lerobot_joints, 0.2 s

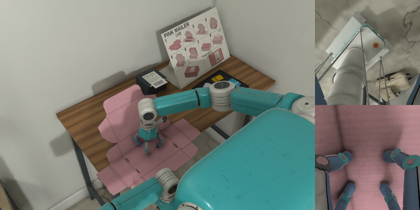R joints 72 12 -71 59 72 -82 -73, 503 -16 815, 0 0 -100, -68 73 0, 61, tips 0 -38 123, 38 0 123, 0 37 123, -37 0 123. L joints 46 31 -82 119 48 -89 -87, 251 101 746, -1 0 -100, 100 -4 -1, 126, tips 0 105 99, 104 0 100, 0 -104 100, -104 0 100. Torso joints 454. Base. Camera -144 467 1841, 55 -46 -70, -64 -77 -1
{"right_j1.pos": 72.1, "right_j2.pos": 11.6, "right_j3.pos": -71.5, "right_j4.pos": 58.7, "right_j5.pos": 72.0, "right_j6.pos": -81.6, "right_j7.pos": -73.3, "right_grip.pos": 49, "right_thumb_x.pos": 0.0, "right_thumb_y.pos": -37.6, "right_thumb_z.pos": 123.3, "right_index_x.pos": 37.5, "right_index_y.pos": 0.0, "right_index_z.pos": 123.1, "right_middle_x.pos": 0.0, "right_middle_y.pos": 37.2, "right_middle_z.pos": 123.1, "right_ring_x.pos": -37.0, "right_ring_y.pos": 0.0, "right_ring_z.pos": 123.0, "left_j1.pos": 46.1, "left_j2.pos": 31.3, "left_j3.pos": -81.7, "left_j4.pos": 119.3, "left_j5.pos": 47.5, "left_j6.pos": -88.9, "left_j7.pos": -86.5, "left_grip.pos": 100, "left_thumb_x.pos": 0.0, "left_thumb_y.pos": 104.8, "left_thumb_z.pos": 99.1, "left_index_x.pos": 103.9, "left_index_y.pos": 0.0, "left_index_z.pos": 100.4, "left_middle_x.pos": 0.0, "left_middle_y.pos": -104.0, "left_middle_z.pos": 100.3, "left_ring_x.pos": -104.0, "left_ring_y.pos": 0.0, "left_ring_z.pos": 100.3, "t1.pos": 453.9, "forward.pos": 0.0, "left.pos": 0.0, "turn_left.pos": 0.0}

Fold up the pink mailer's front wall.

{"right_j1.pos": 71.3, "right_j2.pos": 11.4, "right_j3.pos": -71.9, "right_j4.pos": 58.2, "right_j5.pos": 71.5, "right_j6.pos": -80.4, "right_j7.pos": -73.5, "right_grip.pos": 52, "right_thumb_x.pos": 0.0, "right_thumb_y.pos": -38.6, "right_thumb_z.pos": 123.4, "right_index_x.pos": 39.5, "right_index_y.pos": 0.0, "right_index_z.pos": 125.0, "right_middle_x.pos": 0.0, "right_middle_y.pos": 41.0, "right_middle_z.pos": 124.0, "right_ring_x.pos": -43.0, "right_ring_y.pos": 0.0, "right_ring_z.pos": 124.0, "left_j1.pos": 48.0, "left_j2.pos": 23.8, "left_j3.pos": -81.7, "left_j4.pos": 114.0, "left_j5.pos": 48.3, "left_j6.pos": -90.5, "left_j7.pos": -85.2, "left_grip.pos": 100, "left_thumb_x.pos": 0.0, "left_thumb_y.pos": 104.6, "left_thumb_z.pos": 99.3, "left_index_x.pos": 105.1, "left_index_y.pos": 0.0, "left_index_z.pos": 98.7, "left_middle_x.pos": 0.0, "left_middle_y.pos": -106.1, "left_middle_z.pos": 98.1, "left_ring_x.pos": -106.0, "left_ring_y.pos": 0.0, "left_ring_z.pos": 97.9, "t1.pos": 453.4, "forward.pos": 0.0, "left.pos": 0.0, "turn_left.pos": 0.0}
